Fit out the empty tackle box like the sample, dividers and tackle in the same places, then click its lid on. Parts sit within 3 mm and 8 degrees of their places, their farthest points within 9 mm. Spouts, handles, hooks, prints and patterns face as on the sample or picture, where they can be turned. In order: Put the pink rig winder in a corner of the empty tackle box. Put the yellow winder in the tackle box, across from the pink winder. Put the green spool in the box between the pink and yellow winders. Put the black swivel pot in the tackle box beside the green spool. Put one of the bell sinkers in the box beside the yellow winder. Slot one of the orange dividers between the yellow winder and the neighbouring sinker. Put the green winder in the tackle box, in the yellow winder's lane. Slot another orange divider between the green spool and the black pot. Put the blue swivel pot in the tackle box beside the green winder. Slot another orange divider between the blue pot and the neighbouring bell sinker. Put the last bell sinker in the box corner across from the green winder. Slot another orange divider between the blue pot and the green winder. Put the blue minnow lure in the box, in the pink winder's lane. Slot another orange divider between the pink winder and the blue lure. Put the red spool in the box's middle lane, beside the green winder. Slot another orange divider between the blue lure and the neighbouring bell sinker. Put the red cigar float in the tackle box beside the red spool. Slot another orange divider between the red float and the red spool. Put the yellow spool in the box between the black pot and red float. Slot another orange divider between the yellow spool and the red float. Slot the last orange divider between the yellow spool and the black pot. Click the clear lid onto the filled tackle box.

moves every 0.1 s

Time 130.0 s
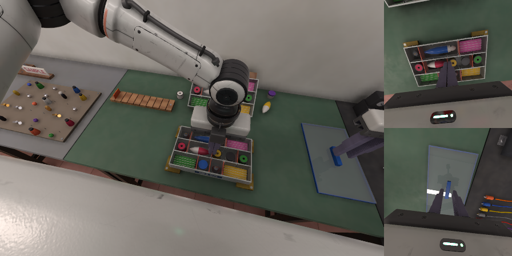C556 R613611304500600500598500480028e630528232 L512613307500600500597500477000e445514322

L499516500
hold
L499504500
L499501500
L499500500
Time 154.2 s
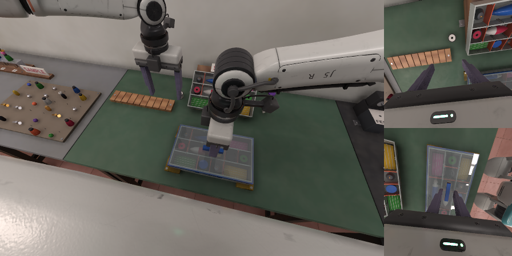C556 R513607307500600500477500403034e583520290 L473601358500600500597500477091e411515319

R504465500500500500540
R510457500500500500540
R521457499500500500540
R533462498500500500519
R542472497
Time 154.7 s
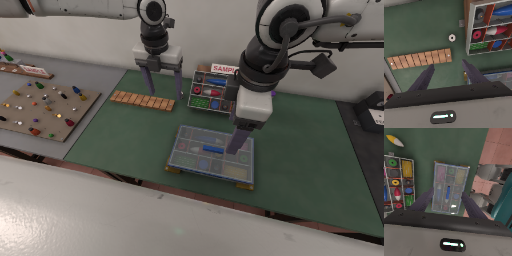C556 R524584307500600501477501403090e593509282 L473601358500600500597500477091e411515319

R547482496
R544490496
R537495497e525501476
R526498499
R516500499
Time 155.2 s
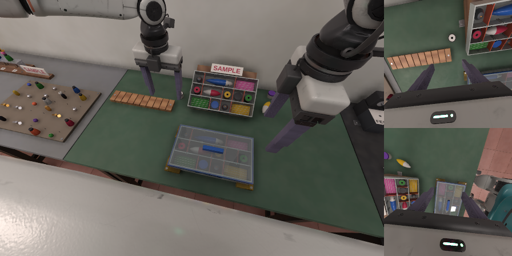C556 R544579305499600501477501403090e609509268 L473601358500600500597500477091e411515319

R507501499
hold
hold
hold
hold
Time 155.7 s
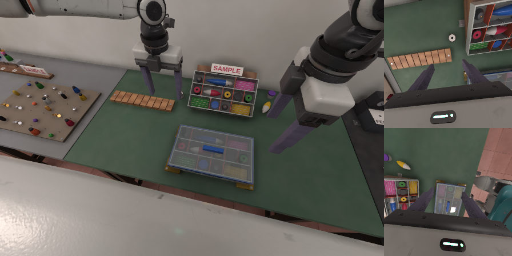C556 R545580305500600500477500403090e610510267 L473601358500600500597500477091e411515319

hold
hold
hold
hold
hold
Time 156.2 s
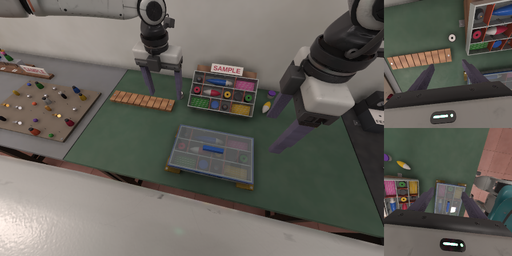C556 R545580305500600500477500403090e610510267 L473601358500600500597500477091e411515319

done
